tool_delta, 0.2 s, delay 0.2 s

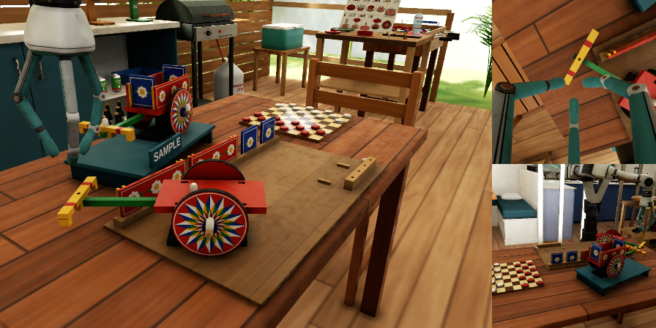R -256 230 549, -8 100 1, 100 8 0, 30, tips 0 -22 199, 19 11 200, -18 11 200. Base. Camera 410, 1 41 91, 100 -2 0

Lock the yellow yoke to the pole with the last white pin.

R503503499500500500500t500500500i500500500m501501500 B470423501
